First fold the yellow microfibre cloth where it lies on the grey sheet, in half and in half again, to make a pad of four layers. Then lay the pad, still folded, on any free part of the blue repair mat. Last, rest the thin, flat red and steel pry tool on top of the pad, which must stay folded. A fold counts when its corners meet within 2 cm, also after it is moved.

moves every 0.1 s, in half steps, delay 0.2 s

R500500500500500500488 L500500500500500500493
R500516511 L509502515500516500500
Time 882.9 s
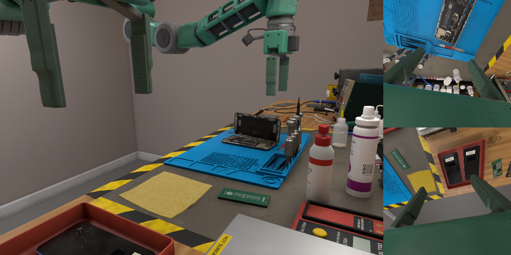C513 R477506319500600500446500416104e412467383 L556517418500600500554500584104e485475478

R500538526500502500473 L523504538500542500483
R500562543503502499500 L536508560500564500500
R501572550503502499465 L542510571500576500475
R501574550501504498500 L545508575500580500500
R501574550501504498467 L546510577500584500480
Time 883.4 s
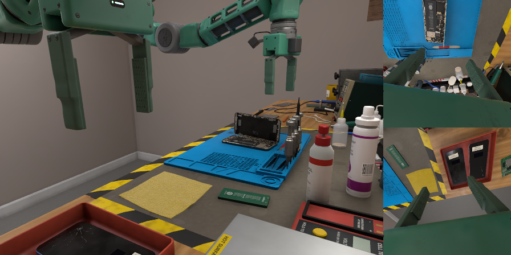C513 R477517326500600501444501417081e408474388 L563519429500600500584500555088e486474482

R500576552503502499500 L549508576501584498500
R501574550503502499470 L545510575501584498491e513484521
R500572548503504499500 L543508570500578500500e514482519
R501572546501504498480 L540508566500574500492e515482517
R500568537501502498500 L535508558501564498500
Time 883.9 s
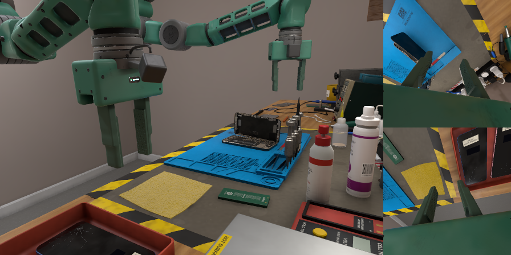C513 R477537339501600503442503419036e402483396 L575521449500600500599500483061e489471487

R500562526501500498493 L529504546501552498500
R501552513 L518502529500534500500
R501542507 L509500510
R499526502 L502500501
R498512499
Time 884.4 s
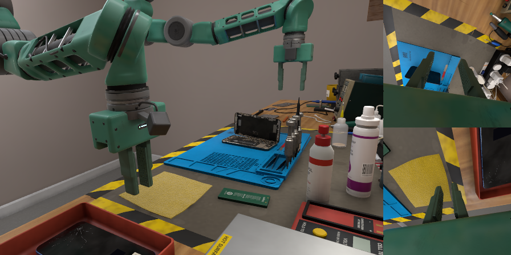C513 R477552346502600503441504419020e398487398 L581522459500600500584500446056e492468490

hold
hold
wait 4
R501502503
R501506503500502500500
R500508504
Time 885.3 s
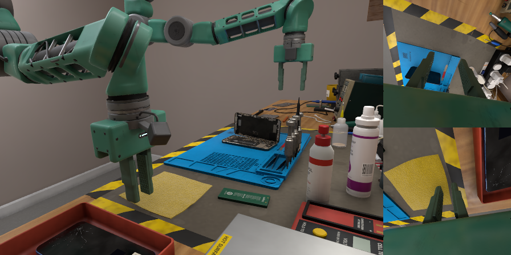C513 R477554346502600503441504419020e398488399 L581522459500600500585500447056e492468490

R501508503
R501506503
R501506503500502500500
R501508503
R502512501
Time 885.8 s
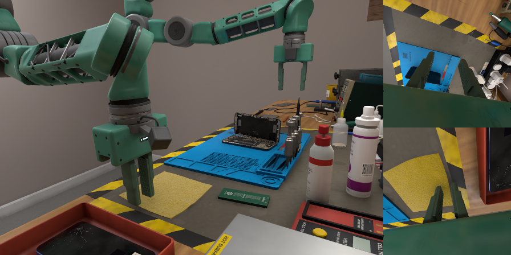C513 R477556346502600503440504420020e398488399 L581522459500600500585500447056e492468490

R500512500
R500512500
R500512500
R500512500e501494498 Le500502500
R500500500e500498500
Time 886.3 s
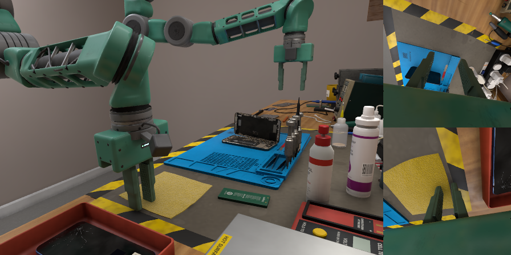C513 R477559347502600503440504420020e398489399 L581522459500600500585500447056e492468490

Re500502500
hold
hold
hold
hold
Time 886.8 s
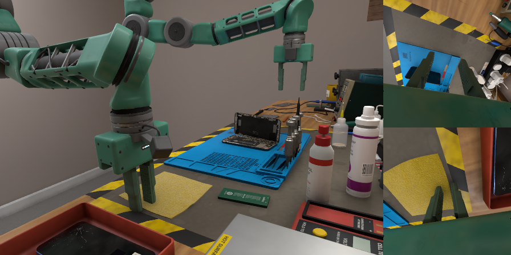C513 R478559347502600503440504420020e398489399 L581522459500600500585500447056e492469490

R498502499
hold
R499504502
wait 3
R499506502502498501494
R500508504502498501489
R502508505
R505510509503500499480
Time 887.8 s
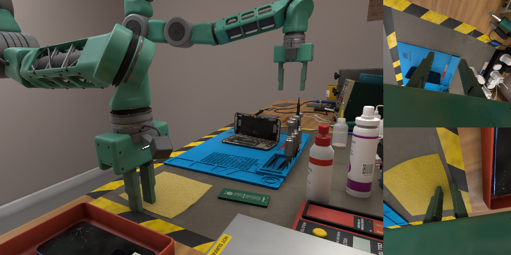C513 R478559347502600504440504420020e399489398 L581522459500600500585500447056e492469490

R503510508
R501508507
hold
hold
hold
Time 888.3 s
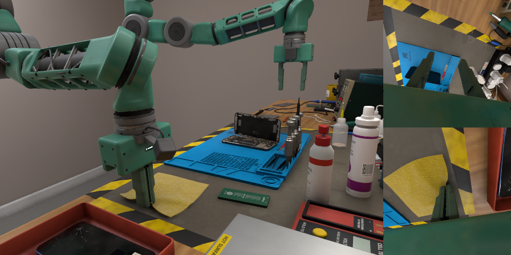C513 R479559348503600504440505420002e399489398 L581522459500600500585500447056e492469490

R500506506
R505494513494500504500
R511482520487500510500
R520466525479500515500
R525458530472500521500
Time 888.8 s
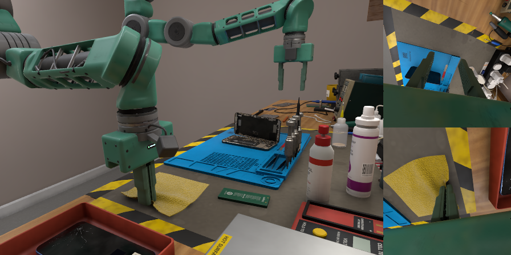C513 R480558350500600500440500420002e399489399 L581522459500600500585500447056e492469490

R527462535465500527500
R526470537462500530500
R524482531463500528500
R520490525469500524500
R511496515481500514500
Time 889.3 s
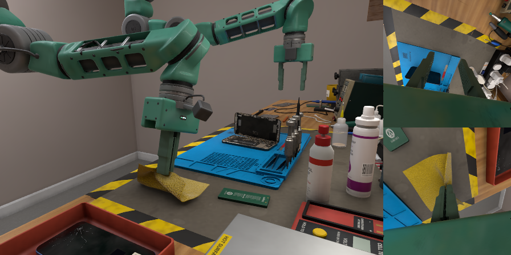C513 R486550359478593470445463425002e409485400 L581522459500600500585500447056e492469490

hold
hold
hold
hold
hold
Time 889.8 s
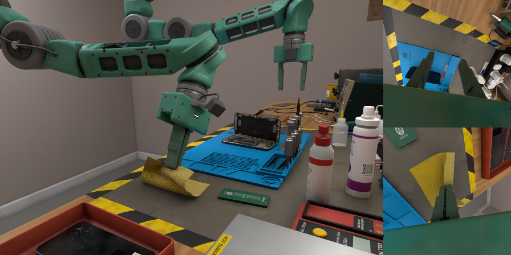C513 R488549361472589463447454429002e412485400 L581522459500600500585500447056e492469490

hold
R503508510482494512500
R507516520467488523500
R512524529467490521500
R515526526479496515500
R511524520487500510500
R509516515491500505511
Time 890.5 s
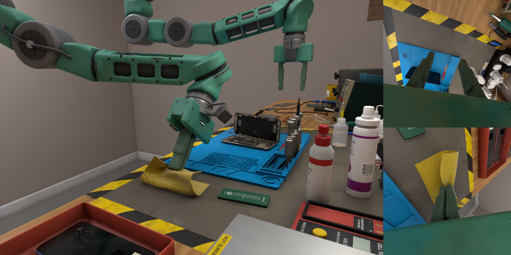C513 R489553365464575445459434437002e421484403 L581522459500600500585500447056e492469490

R505504509495500502500
R502494501
R500492500
R500494500
R501494503
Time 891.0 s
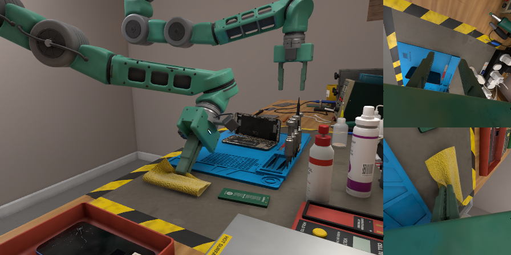C513 R491555368461571441461429441007e425484404 L581522459500600500585500447056e492469490

R504490506
R506486511
R509480515503500499507
R505460515517498490500
R497446512533492483508
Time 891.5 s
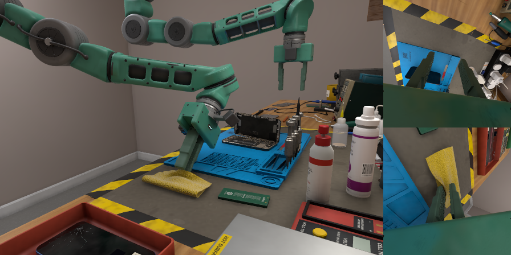C513 R492552369461571441461430441013e425482405 L581522459500600500585500447056e492469490

R486456507538464492500e417496492 Le500502500
R481480505536434502500e408500497 Le500504500
R474498505534418507500
R471504501534412507500
R469506502534412507500
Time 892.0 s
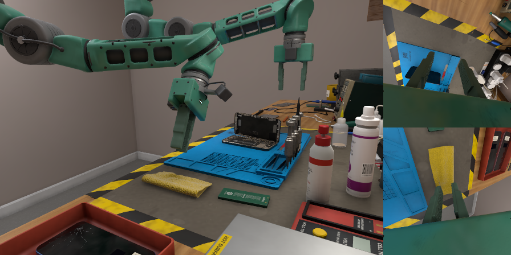C513 R490543372482588456483453414021e404482403 L581522459500600500585500447056e492469490

R468506504534414507500
R470508505534414507503
R470510505534416506500
R472514504530422506500
R475516503524434504500
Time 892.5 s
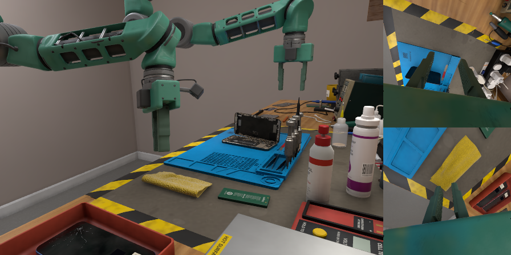C513 R482544373503598480556482419021e386482405 L581522459500600500585500447056e492470490

R483524504516460504500
R490526503
R497518501500498500500
hold
hold
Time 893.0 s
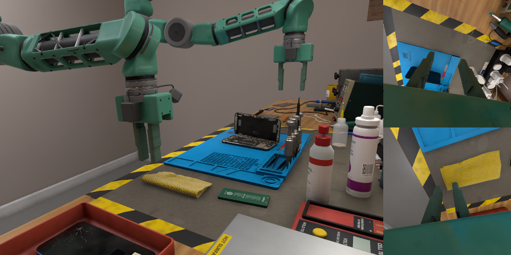C513 R477550374504600497583495445024e384482406 L581522459500600500585500447056e492470490

hold
hold
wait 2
R502516501
R504532502
R503536503
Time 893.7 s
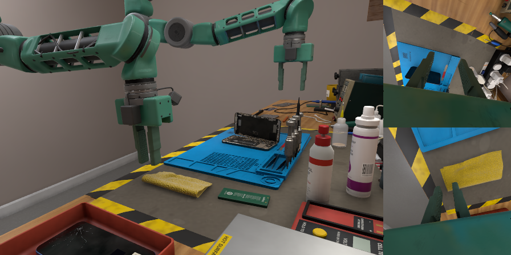C513 R477551374505600497583494445024e384482406 L581522459500600500585500447056e492470490

R504530502
R502524501500502500500
R502518501500502500494
R503510499
R503508499499500497488
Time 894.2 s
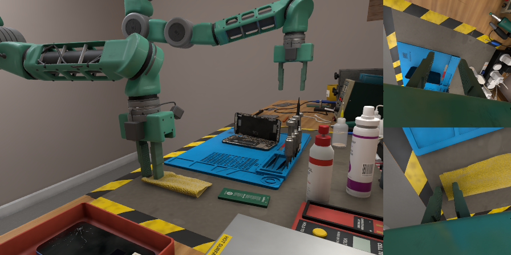C513 R478558374505600497583494444024e386484406 L581522459500600500585500447056e492470490

R503508497
R501508498499500497492
R503508497
R503508497498500499495
R503508497
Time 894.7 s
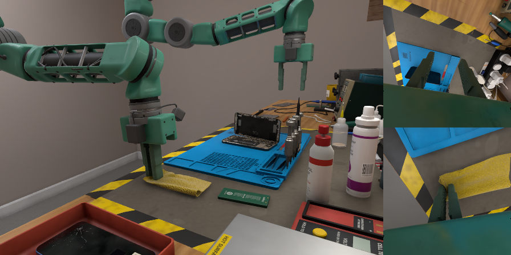C513 R479559373507600496583492444008e386484406 L581522459500600500585500447056e492470490

R503508497
R502508496
hold
hold
R496506498
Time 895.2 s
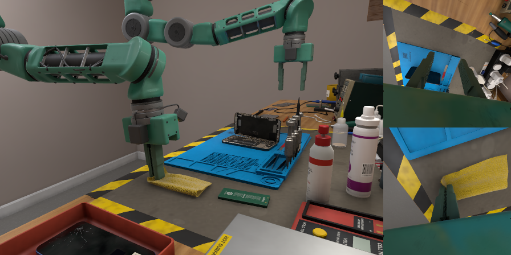C513 R480559373508600495583491445002e387485405 L581522459500600500585500447056e492470490

R502494496504500506500
R508480492509500515500
R519464484516500524500e535496488 Le500492500
R530456480520500530500
R535464478522500535500
R539470475522498535500
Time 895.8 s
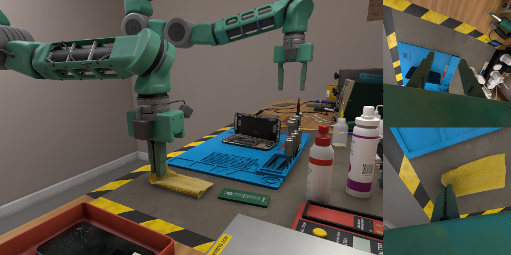C513 R483554371497600503583504444002e400484400 L581522459500600500585500447056e492469490

R531484478518500529500
R527492483514500523500
R517496490509500515500
hold
hold
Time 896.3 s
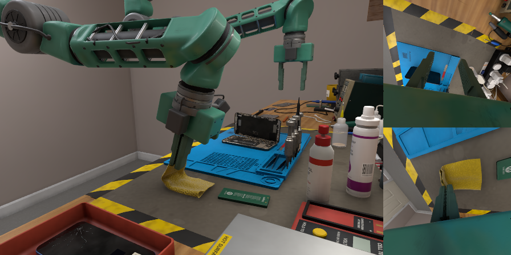C513 R491549365470593520578536448002e425475389 L581522459500600500585500447056e492469490

hold
hold
hold
R500500500
hold
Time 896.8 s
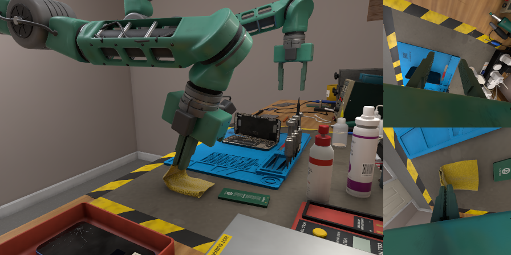C513 R491549365469593520577537448002e425475389 L581522459500600500585500447056e492469490

hold
R514504493503500503500
R526506485506500507500
R534508480507500509500
R533514479507500509500
R527522483507500509500
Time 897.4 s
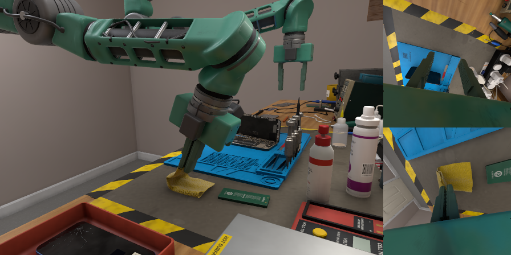C513 R496550362465591523576542450002e434472385 L581522459500600500585500447056e492469490

R523522486505500509500e549494475 Le500498500
R517520490504500506500
R512514492502500505511
R506502496
R503496499
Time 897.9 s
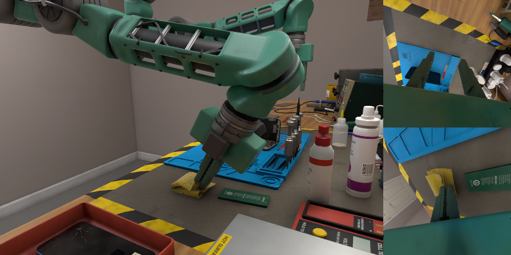C513 R501555359458587528572550452002e447469378 L581522459500600500585500447056e492468490

R497494501
R497494501
R501490498
R503490497
R507484494
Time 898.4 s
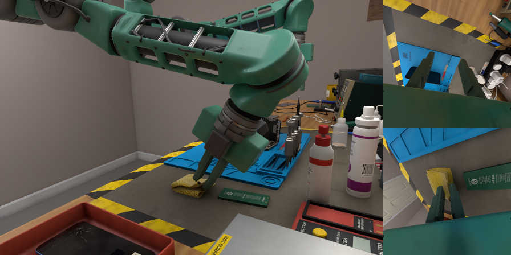C513 R501553359458587528572550452013e447468378 L581522459500600500585500447056e492468490

R511480494499500497507
R511478494492500488500e470524516
R505482498485500479500e440550531
R500484500483500473500e426556537
R495486507482500471508e419560540
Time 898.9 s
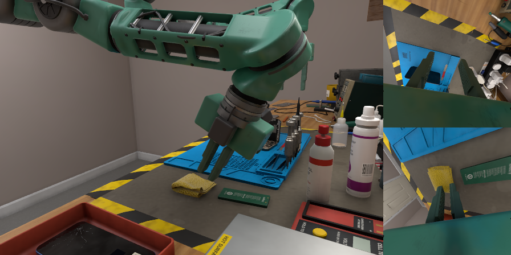C513 R504549357465591523576541449014e441472381 L581522459500600500585500447056e492468490

R482492517480500470500
R467500528480500470500
R464502529480500470500
R464502529480500470500
R473506524484500476500
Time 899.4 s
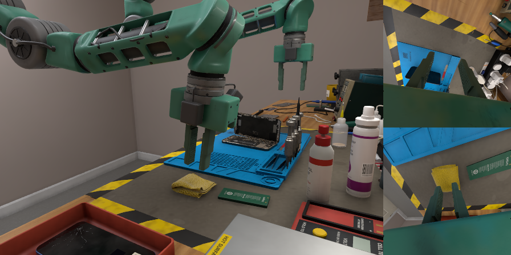C513 R498547362492600505583509445022e415487394 L581522459500600500585500447056e492468490

R481512516489500485503
R492508508495500491500
R497504503
hold
hold
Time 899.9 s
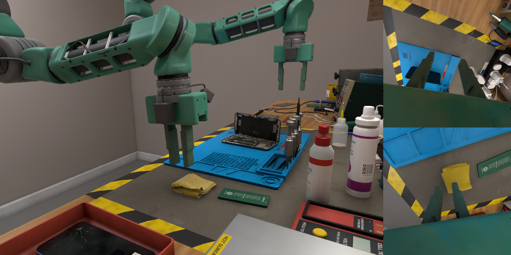C513 R494548366506600496583493445025e401491400 L581522459500600500585500447056e492468490

hold
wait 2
R502518501
R506538502
R506544502
R506538502
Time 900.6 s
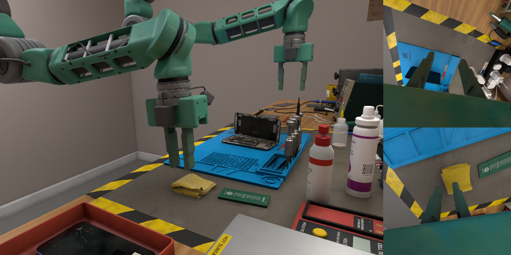C513 R494552366505600496583493445025e402492400 L581522459500600500585500447056e492468490

R502530501
R502522501500500500493
R503512499
R503512499499500497488
R503514499
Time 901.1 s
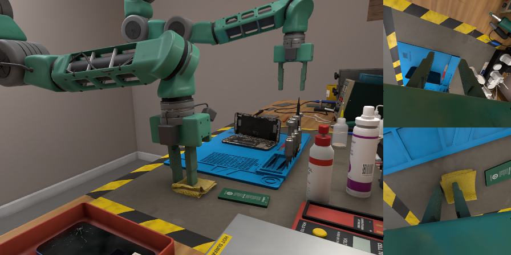C513 R495558366506600496583493445022e403493400 L581522459500600500585500447056e492468490

R500512500499500497492
R500512500
R501512498498500499500
R502514496
R502516496500500500495
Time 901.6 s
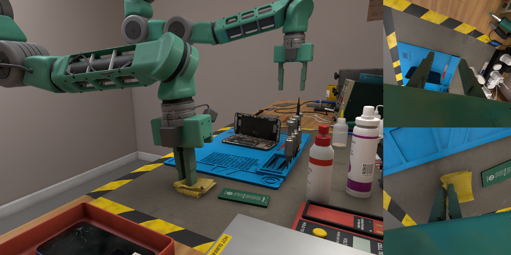C513 R497559365509599494583489445007e402494400 L581522459500600500585500447056e492468490

hold
R498514499
hold
R498512499497500501500
R502500496496500498500
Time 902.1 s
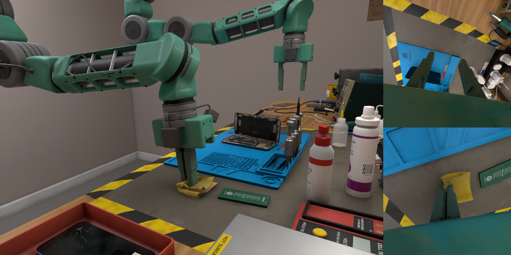C513 R498559364510599495583489445004e403494400 L581523459500600500585500447056e492468490

R504484495495500496500
R510462491493500491500
R516446492492500488500
R519442495491500485500
R524442499491500485500
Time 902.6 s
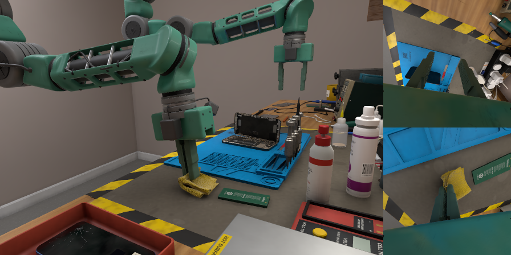C513 R500552363515598490582482445003e401494400 L581522459500600500585500447056e492468490

R523450501492500488500
R522456500492500488500
R513476501
hold
hold
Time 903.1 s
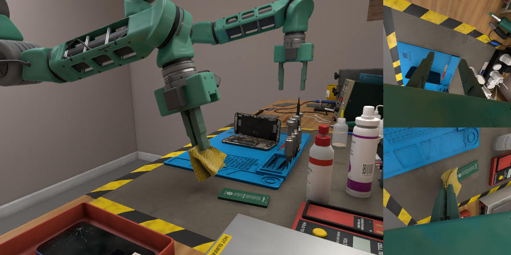C513 R505540363525595483579470447003e399493401 L581522459500600500585500447056e492468490

hold
hold
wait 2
R512500522499500497500
R525498545497500497500
R536498565496498494500
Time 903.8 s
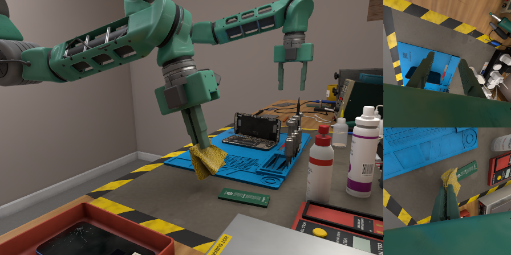C513 R506540364526595483579469447003e400493401 L581522459500600500585500447056e492468490

R542498576496498494500
R547498584496498494500
R549498587496498494500
R548498589497498492500
R544504587497500492500
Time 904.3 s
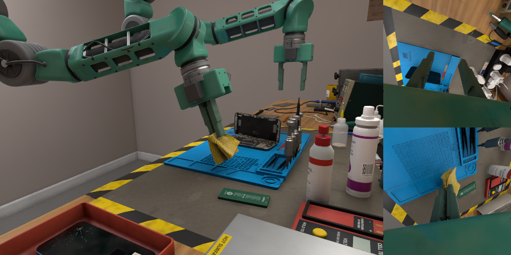C513 R517540384530593479578463449003e404494403 L581522459500600500585500447056e492468490

R519528569496500490500
R494552552494498489500
R467562538494498489500
R459552531494500489500
R460540524495500491500
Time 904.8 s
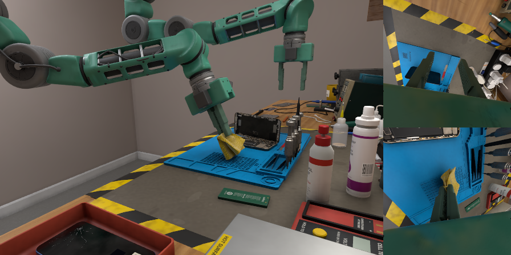C513 R520548402538589475575454452003e402496405 L581522459500600500585500447056e492468490

R466530520
R473522517
R479516513500500500511
R485506509
R491498505500500500513
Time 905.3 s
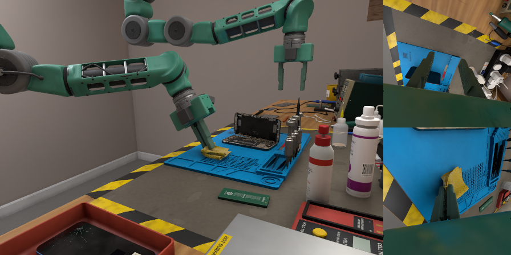C513 R511556407542587473573450453003e392498404 L581522459500600500585500447056e492468490

hold
R499496502500500500511
R497492503
R491490505500500500500
R492480503
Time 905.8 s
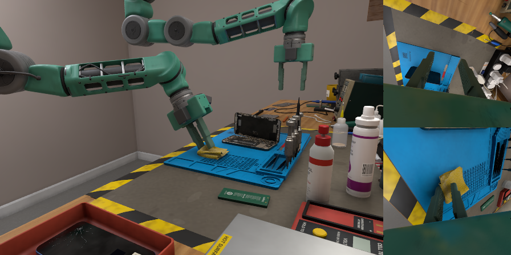C513 R510555408542587473573450453018e391498404 L581522459500600500585500447056e492468490

R492476503
R497482503
R499494502500500500503
hold
hold
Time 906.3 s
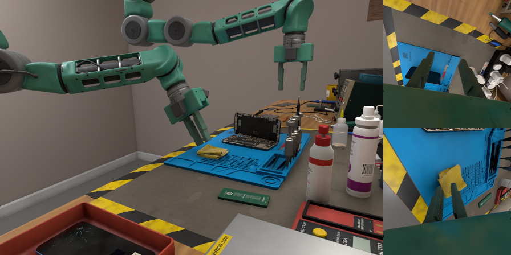C513 R509551409542587473573450453018e390497404 L581522459500600500585500447056e492468490

hold
hold
hold
R486476497510500517506 L497512477499500502500
R472450489520500534514 L491526453497500503500
R464436468524500536500 L488538428496500505500
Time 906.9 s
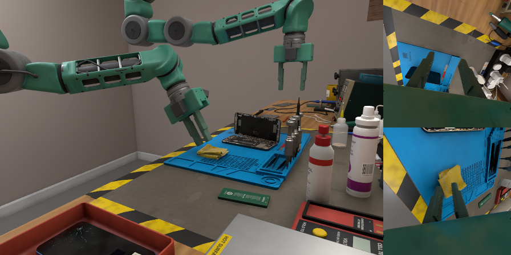C513 R507550409538589475575455452025e391497404 L580523458499600500585500447056e492469489

R453446451521500533508 L487546417493500506500
R446456432514500523500 L485552410493502506500
R448466420510500517509 L485550411493502506500
R447472413509500515500 L483550411493500506500
R449472414507500514508 L481548414493500506500
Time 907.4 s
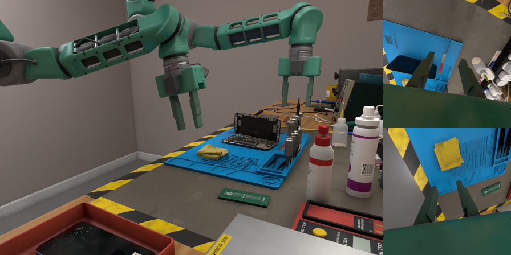C513 R496536395515598491583482447046e393492404 L577535436494600495584502446056e496471482

R451474419507500514500 L479542424496500505500
R453476425507500514505 L475538434e505500472
R461480432506502511500 L475532444e498502478
R465482442504502510500e503490497 L476526458498500499500e493502484
R471486454503500508500e508494497 L481520468
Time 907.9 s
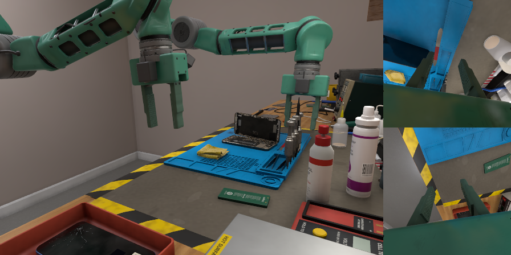C513 R483530374504600498584495446058e393488403 L571546417490599492584504446056e499471474

R480488464502500505500e506490496 L486512477e498502495
R489494480 L492506488e498506495
R495498496501500503503 Le500506500
R500500500
hold
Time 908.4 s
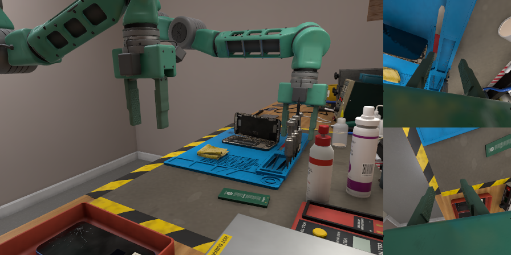C513 R479527367500600501584500446058e394486403 L568549412490599492584504446056e498472472

hold
L500500500
hold
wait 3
L494510489
L487518479
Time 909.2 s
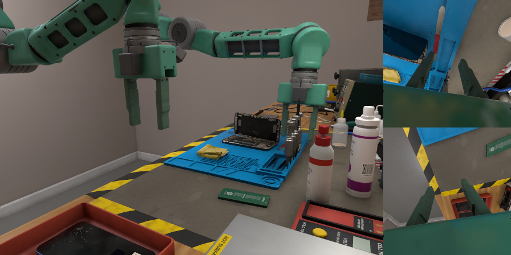C513 R479527367500600500584500446061e394486402 L568549412491599492584503446056e498472472

L484520476
L489514480
L496512490
L500512494
L503510497
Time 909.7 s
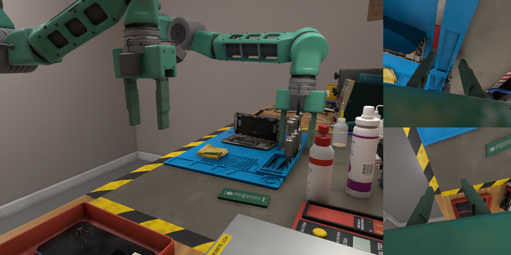C513 R479527367500600500584500446061e394486402 L565553407491599492584503446056e498473470

L506506496
L503508499
L503510499
L501508498
L501504498
